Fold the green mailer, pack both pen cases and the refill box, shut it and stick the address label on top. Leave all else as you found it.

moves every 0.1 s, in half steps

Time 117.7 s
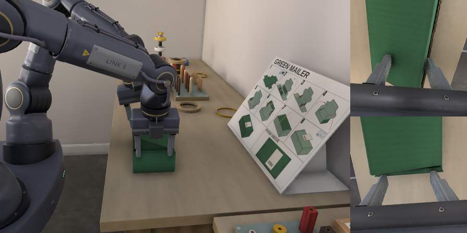C523 R495594415497597522599500515070e439506360 L484590452516599502402516486057e416503492

L483518499497500523500
L480516497496498525500
L484512498497498518500
L487512497497500513500
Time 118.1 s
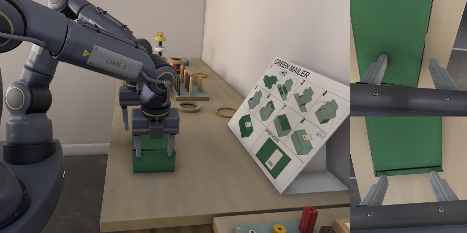C523 R495594415497597522599500515070e439506360 L482593452503600500401503485070e420505492

L491510498
R498512499 L494500501501500506494
R498496499 L494456508500500503500
R497472498496500499494 L496412522501500498494
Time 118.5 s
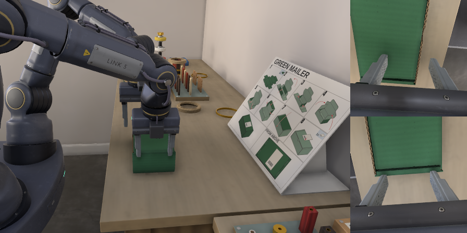C523 R495593415496598521599500515070e439506360 L481588453500600500401500485069e420505492

R498432496 L489414560502498484500
R501402486 L484446596508494470494
R509406459495500506500 L483466618510492465500
R516428429492498514500 L483478618508494466494
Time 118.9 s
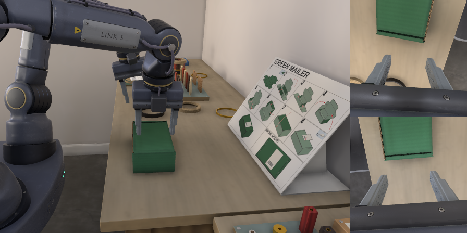C523 R497574409494598518599503515070e434504358 L478576474522597506404522481053e398501500

R524446410489496517500 L485482617507494468500
R523456407488496516500 L483482621508494466494
R511478443491498511494 L483482618508494466500
R501494478 L482482622508494466500
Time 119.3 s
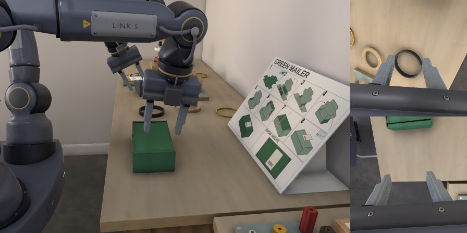C523 R501567394484598512598514517058e438506357 L475573501545588513414547479046e375502503

R498500499500500500494 L481482619510494467500
L480484618510494467500
R498500499500500500494 L473486618508494473500
L467490616503496482500
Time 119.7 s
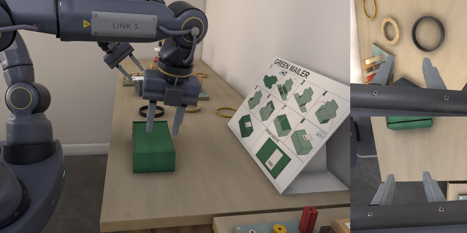C523 R501567394484598512598514517046e438506357 L470570524561577519426564479046e360505500

R498500499500500500494 L461494616503498487500
L458496617503498490500e474518518
R497500500498500499494 L456498613503498492500e478520526
L454498616503498492500e481522531
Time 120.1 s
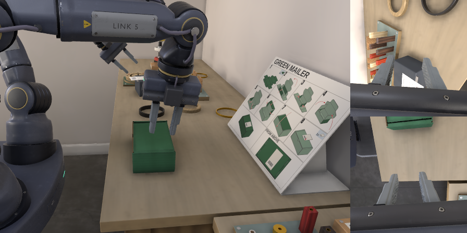C523 R501567394484598511598514517034e438506357 L460569553568570521433571479046e354509504

R498498499500500500494 L455498614503498492500e482524537
L455498612503498492500
R498500499500500500494 L454498613503496492500
L454498609503496492500
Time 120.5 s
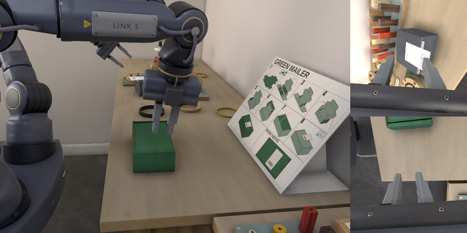C523 R501567394484598511598514517022e438506357 L451569578572566524438575480046e350516514

R498500499500500500494 L472500566
hold
R500498497500500500494 L498498499
hold
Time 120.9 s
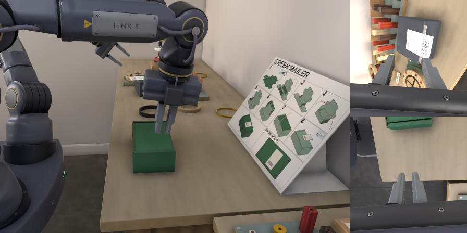C523 R501567394484598511598514517010e438506357 L449569584572565524438576480046e348519518

R498500499500500500497
hold
R497500498501500498497
L497514498
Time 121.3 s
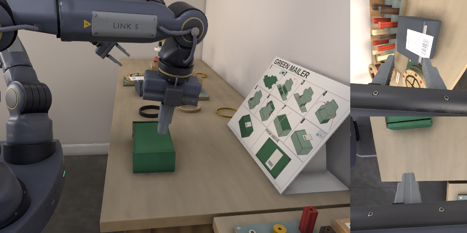C523 R501567394484598512598514517000e438506357 L449569584572565525438576480046e348519518

L497538498
L501556498500500497500
L507558500
L519554505
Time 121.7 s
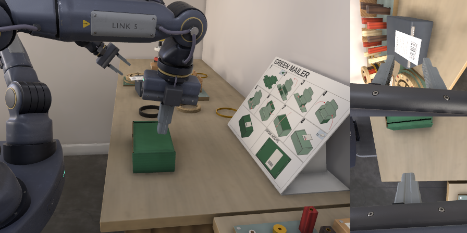C523 R501567394485598512598513517000e438506357 L450581584573564524439577480046e347523522

L531550509
L530536508
L521518506
L514506505
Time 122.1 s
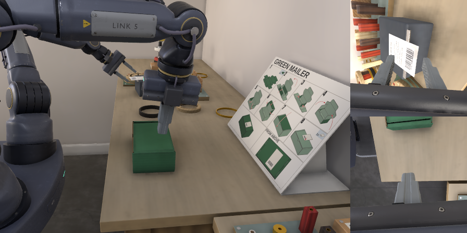C523 R501567394485598512598513517000e438506357 L456589586573564524439577480046e352526528

L512498504
L509496502
L503496500
hold
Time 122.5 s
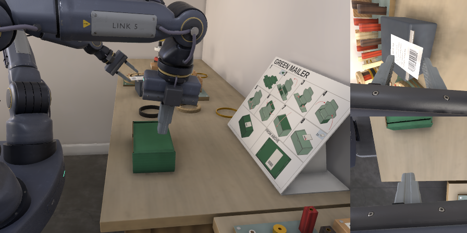C523 R501567394485598512598513517000e438506357 L458589587573564524439577480046e354526530

L498498499500500500460
L498498499500500500460
L498498499500500500460
hold
hold
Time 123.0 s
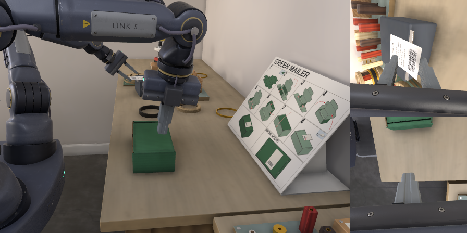C523 R501567394485598512598513517000e438506357 L457589587572565524439576479028e354526530

L500496497501498498465
hold
L506500499500500500500
hold
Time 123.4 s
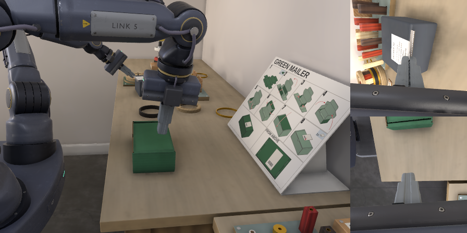C523 R501567394485598512598513517000e438506357 L457588587572564525439577480000e354525529

L501502498
hold
hold
L501500498
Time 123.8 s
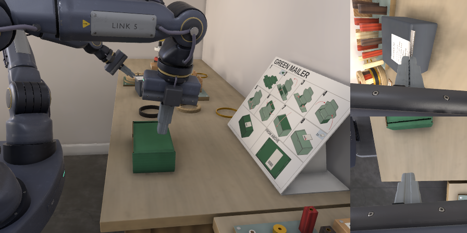C523 R501567394485598512598513517000e438506357 L458588587573564525439577480000e354525529

L501488498
L503474500
L506458499
L501450498
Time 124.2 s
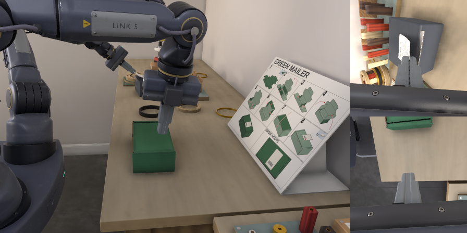C523 R501567394485598512598513517000e438506357 L459582587572564524439576479000e355523528

L482432491e492474464
L465420476e480466447
L489440441500496500500
L528470408499490502500
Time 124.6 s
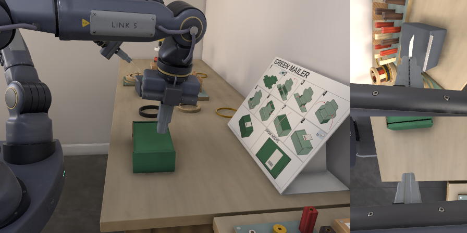C523 R501567394485598512598513517000e438506357 L455569581572564526439576478000e353516517

L553488395499488502500
L562492396499488502500
L565494399499490502500
L568492398499490502500
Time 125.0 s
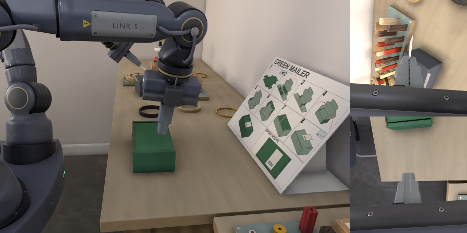C523 R501567394485598512598513517000e438506357 L468567558568566532440575472000e363505504

L567490400499490502500
L565488399499488502500
L562488396497488500500
L555490396497490500500
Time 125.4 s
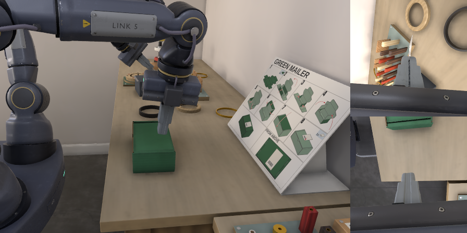C523 R501567394485598512598513517000e438506357 L485565534563568537441573466000e372502501

L542496389498498499500
L530498385501504496500
L515502383501510496500
L502504383501516496500
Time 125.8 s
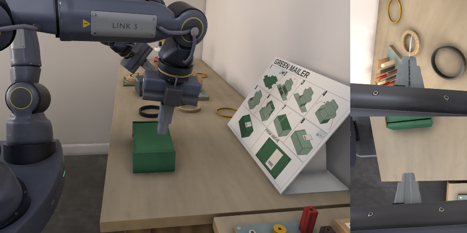C523 R501567394485598512598513517000e438506357 L490566508566566535441575469000e379501503

L495508382501518496500
L495508382502516494500
L494510380502516494500
L493510384501516496500
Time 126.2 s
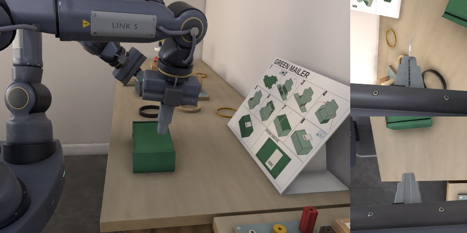C523 R501567394485598512598513517000e438506357 L490568482573563527441578478000e384501503

L495508382501516496500
L496508381501516496500
L495508385501516496500
L493508384502518494500
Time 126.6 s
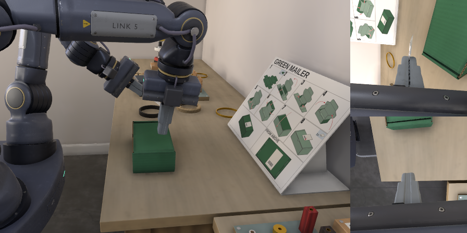C523 R501567394485598512598513517000e438506357 L489569459577560520442580485000e396500500

L493508381502518494500e563500455
L494506390501516496500
L496502434
L497500480
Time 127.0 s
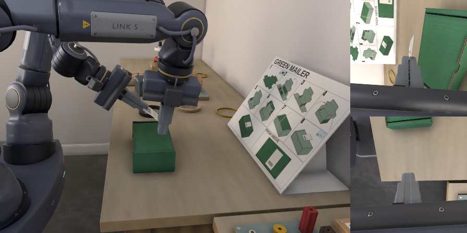C523 R501567393485598512598513517000e437506357 L488571437581558513443582492000e408500491

L497500500
L498500503498502499500
hold
hold
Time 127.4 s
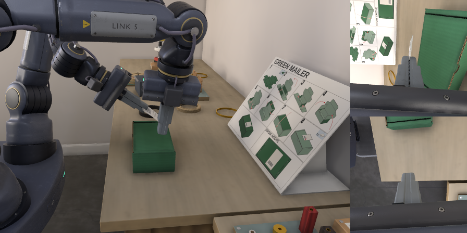C523 R501567394485598512598513517000e437506357 L488571437581557511443582492000e408500491

hold
hold
R505512546 L508534503
R511524594 L515566504500498500500
R514532614500502500500 L506564505
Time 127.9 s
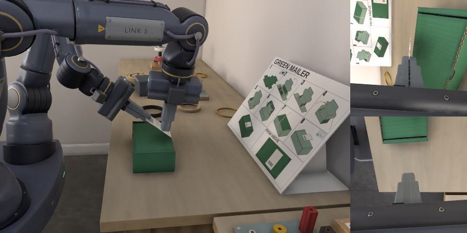C523 R502570404484598512598514517000e442507361 L490578437581557512443582492000e413501489

R510532609500502497500 L492542501
R501536607 L482530497
R495542602 L484528498
R486552600 L486526499
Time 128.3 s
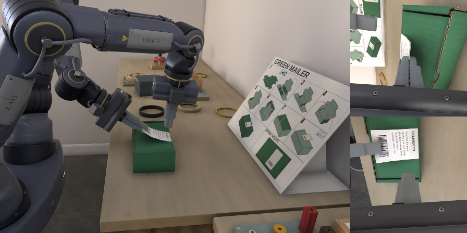C523 R503580430485598511598513516000e450511373 L488588437581557512443582491000e417503485

R480556588 L488522499
R484554551 L491512498
R492550517
R498540499
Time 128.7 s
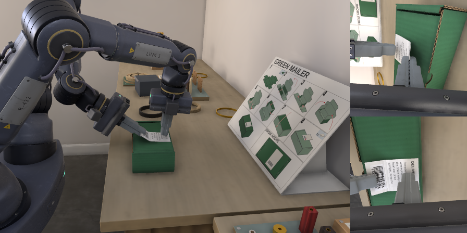C523 R500592439485598511598513516000e454514380 L486590437581557512443582491000e419503484

R500526497 L497498500500500500512
R498512499
hold
hold
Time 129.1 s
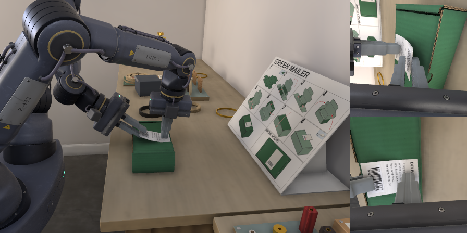C523 R500593439486598512598512516000e455514380 L486590437581557512443582492012e419503484

hold
hold
R498510499
L487496497
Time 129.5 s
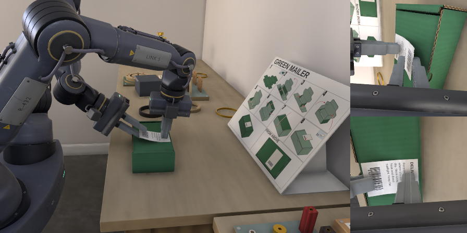C523 R500593439486598512598512516000e455515380 L486590437581557512443582491012e419503484

L472492496
L461486495
L459482494
L475488496
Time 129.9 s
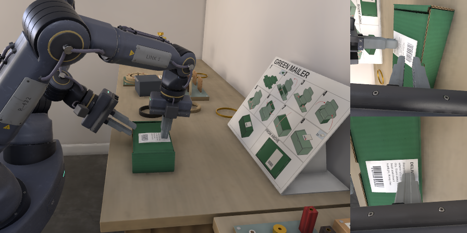C523 R500593439486598512598512516000e455515380 L478587436581557512443582491012e415501485

hold
hold
hold
R497498498 L474480511500500500540
R491488498 L451460521500500500540
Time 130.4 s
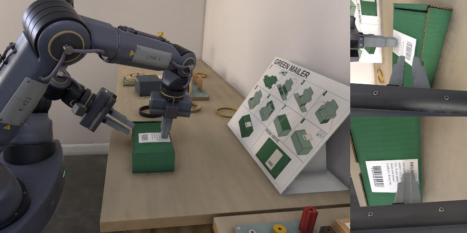C523 R500593439486598512598512516000e455515380 L478587436581558512443582491012e411501486

R471482495493500500500 L449454534499496502540
R453482492487500500500 L457460546495490504540
R464498495489500501500 L467466556488480509540
R484514498 L473468558485472513534
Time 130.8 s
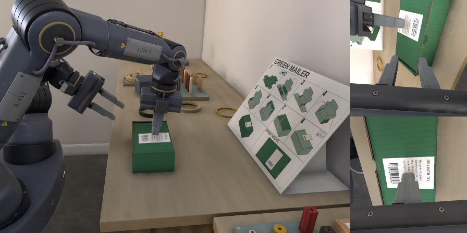C523 R494591438485599505598514515000e451512380 L467577446578561516442579483040e393500497

R494522498 L477470563485470513500
R497520498 L478470564484472511500
R497512500 L477470566484474511500
R497508500 L477470566485474513500
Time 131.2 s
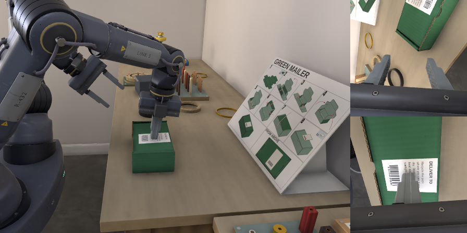C523 R493593438485599505598514515000e452512380 L462570461568570523441570461060e377502505

R496496499 L479470567485472513500
R491484498501500498500 L478472564486472512500
R471478495504500485500 L478470564486472512500
R452482493505502474500 L478470561487474510500
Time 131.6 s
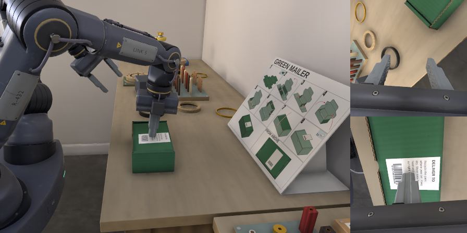C523 R490591438490599505598509515000e447509378 L458564476555579527445558440060e364507508

R462498494503502480500 L484482533491484505500
R485514496 L495494509
R496522499
R498522499
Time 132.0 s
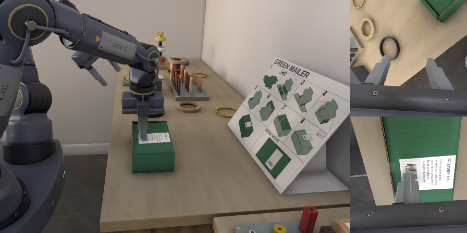C523 R485593437499600507599500514000e442506375 L456562480551582527448554434060e362507508

R498512499
R498506499 L498500499
hold
hold
hold
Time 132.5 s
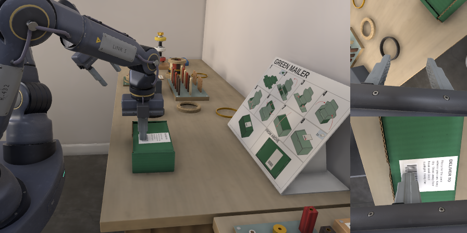C523 R485594437499600507599500514000e442506375 L456562480551582527448554434060e362507508

R497460490500500500540
R495414476500500500540
R490402447498500496540
R484420419495500494540
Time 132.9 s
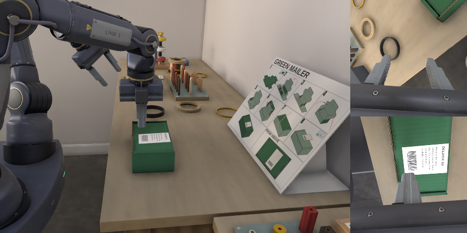C523 R485580431500600506599499514004e436503369 L456562480551582527448554434060e362507508

R482432405495500494540
R481438400495500494540
R481440400495500491527
R481444407493500492500
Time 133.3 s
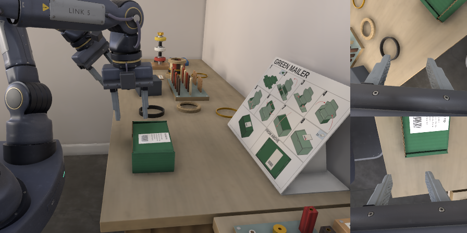C523 R481566410507600503599493514060e420501355 L456562480551582527448554434060e362507508

R488466443
R496488479498500499500
hold
hold
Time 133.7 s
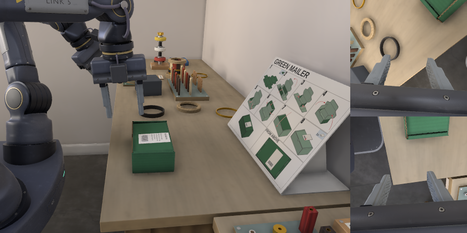C523 R480562403509600501599491514060e415501351 L456562480551582527448554434060e362507508

hold
hold
hold
hold
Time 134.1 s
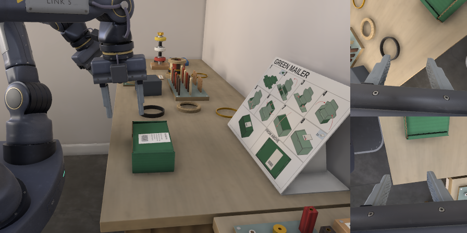C523 R480562403509600501599491514060e415501351 L456562480551582527448554434060e362507508

hold
hold
hold
hold
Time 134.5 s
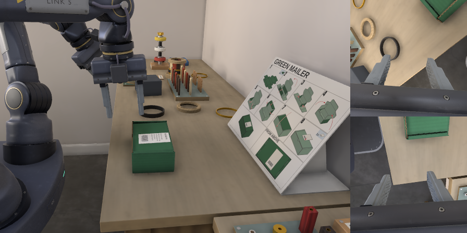C523 R480562403509600501599491514060e415501351 L456562480551582527448554434060e362507508

done
